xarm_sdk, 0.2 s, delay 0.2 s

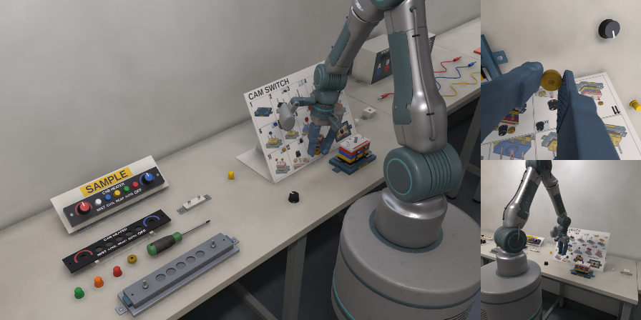R 432 -33 114, 3 10 -99, 31 95 11, 23. Base. Camera -475 775 956, 69 -42 -59, -52 -86 0
arm.set_servo_cartesian([431.7, -33.3, 114.2, 173.8, 0.0, 162.0])
arm.set_gripper_position(219)
base.move(0.0, 0.0, 0.0)

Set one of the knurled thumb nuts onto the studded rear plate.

arm.set_servo_cartesian([447.6, -151.9, 121.8, 174.6, -0.1, 147.8])
arm.set_gripper_position(141)
base.move(-0.1, 0.1, 0.0)
